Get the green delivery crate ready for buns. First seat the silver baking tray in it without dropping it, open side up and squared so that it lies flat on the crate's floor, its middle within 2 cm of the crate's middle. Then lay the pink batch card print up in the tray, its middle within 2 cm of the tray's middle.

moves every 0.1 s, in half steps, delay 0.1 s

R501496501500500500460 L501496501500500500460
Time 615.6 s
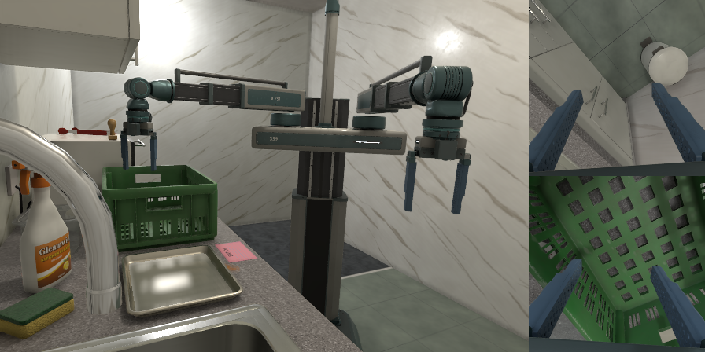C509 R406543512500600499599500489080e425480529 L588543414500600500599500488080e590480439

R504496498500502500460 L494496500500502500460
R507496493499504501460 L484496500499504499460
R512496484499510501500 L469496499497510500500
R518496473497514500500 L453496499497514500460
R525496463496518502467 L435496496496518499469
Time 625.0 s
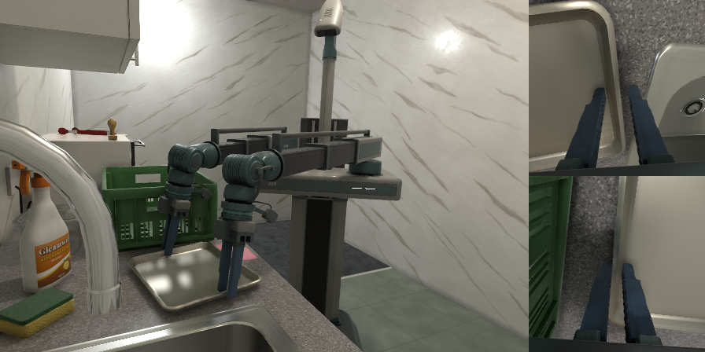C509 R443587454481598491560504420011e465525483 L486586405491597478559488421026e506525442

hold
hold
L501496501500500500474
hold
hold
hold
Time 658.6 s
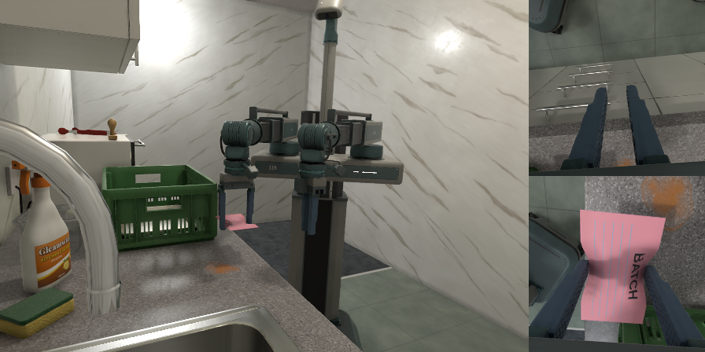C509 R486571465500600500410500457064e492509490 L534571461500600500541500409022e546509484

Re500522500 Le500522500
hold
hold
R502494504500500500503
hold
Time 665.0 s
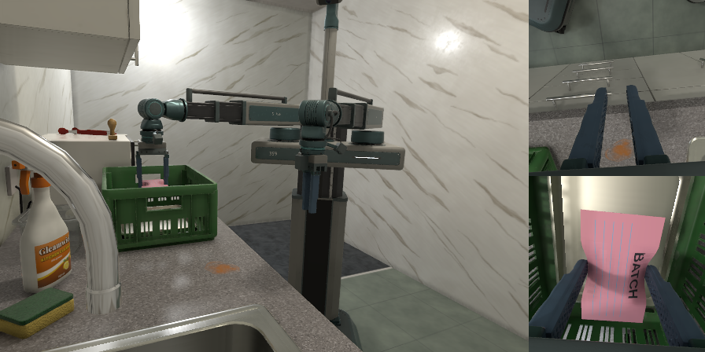C509 R416559514500600500409500458066e434496531 L533559461500600500541500409022e545496484

R503552503e500542500 L501554501e500542500
R503554503e501542501 L501554501e500542500
R501554501e500542500 L503554503e500542500
R501552501e500542500 L503552503e500542500
R503552503e500542500 L501554501e500542500
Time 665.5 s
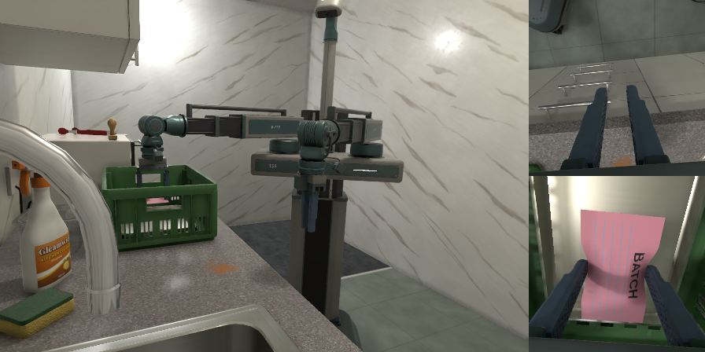C509 R416572514500600500409500458066e434509531 L533571461500600500541500409022e546509484

R503552503e500542500 L501552501e500542500
R501546501e500542500 L501548501e500542500
R500536503e500540500 L503536503e500540500
R500520503e500524500 L503520503e500524500
L501504501
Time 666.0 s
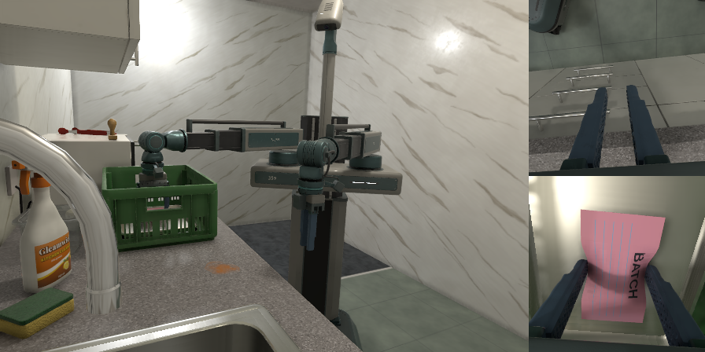C509 R416584514500600500409500458066e434521531 L533584461500600500541500409022e546521484

L501496501
hold
hold
R503498503500500500514
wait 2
R501496501
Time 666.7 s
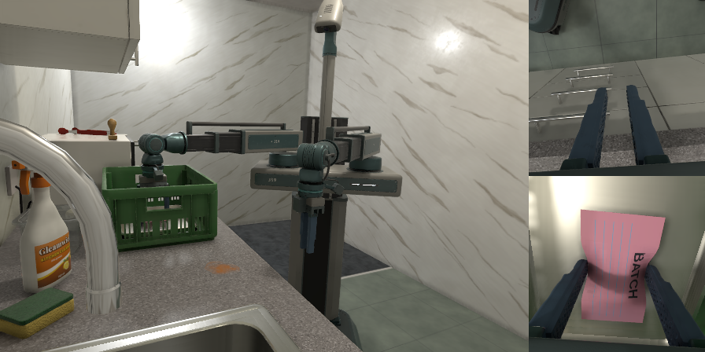C509 R416585514501600500409500458066e434522531 L533584461500600500541500409022e546522484

hold
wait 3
R501494501
R501488501e503490500 L503488503e500490500
R501474501e503478500 L501476501e500478500
R503462503e503466500 L501462501e500466500
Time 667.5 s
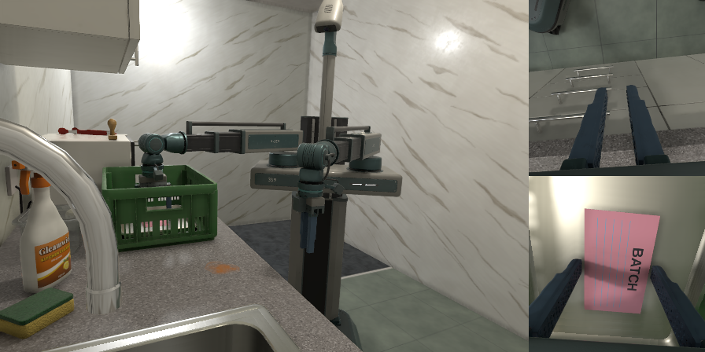C509 R416584514501600500409501458080e434521531 L533584461500600500541500409022e546521484

R503452503e503460500 L503452503e500460500
R501444501e503456500 L503444503e501456501
R501438501e501456499 L501438501e500456500
R501442501e503458500 L501442501e500458500
R503440503e503458500 L501440501e500458500
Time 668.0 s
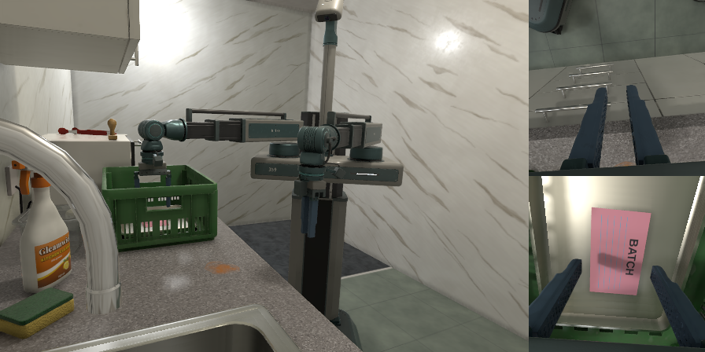C509 R416574514501600500409500458080e434510531 L533574461500600500541500409022e546510484

R503442503e503458500 L503442503e500458500
R501440501e503458500 L503440503e500458500
R501442501e501458499 L503442503e500458500
R503440503e503458500 L501440501e500458500
R503440503e503458500 L501442501e500458500
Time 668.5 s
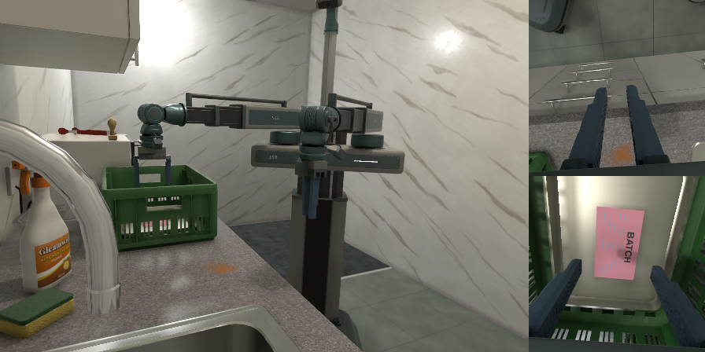C509 R416560514501600500409501458080e434497531 L533560461500600500541500409022e546497484

R501442501e501458501 L501442501e500458500
R501440501e500458500 L503440503e500458500
R503440503e501458501 L503440503e500458500
R503444503e501458501 L503444503e500458500
R501454501e501458501 L501454501e500458500
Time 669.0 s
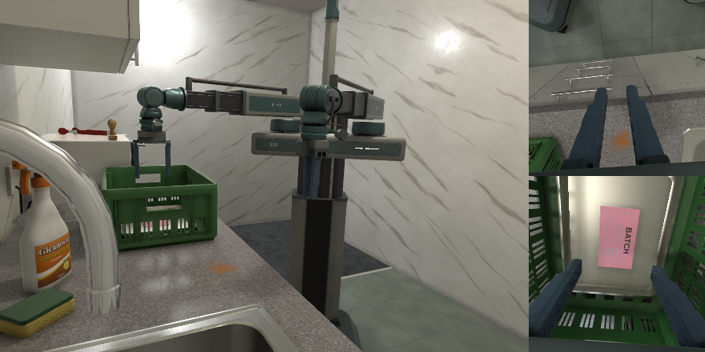C509 R416548514501600500409501458080e434485531 L533548461500600500541500409022e546485484

R501468501e500472500 L501470501e500472500
hold
L503498503
hold
hold
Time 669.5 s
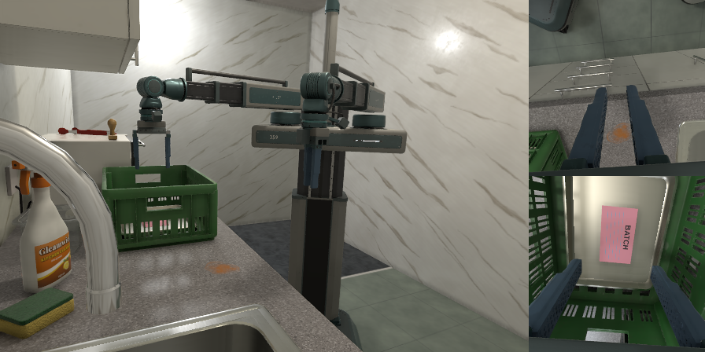C509 R416542514501600500409501458080e434479531 L533542461500600500541500409022e546479484

hold
hold
hold
hold
hold
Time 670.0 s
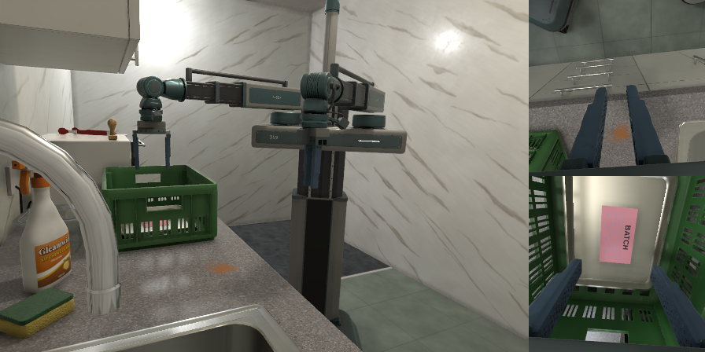C509 R416542514501600500409501458080e434479531 L534542461500600500541500409022e546479484

hold
hold
hold
hold
hold
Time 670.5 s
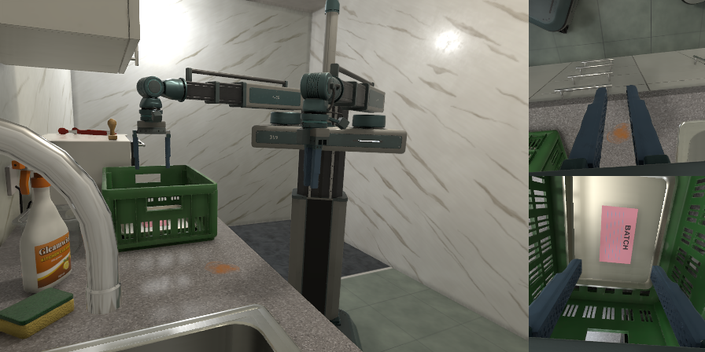C509 R416542514501600500409500458080e434479531 L534542461500600500541500409022e546479484

done
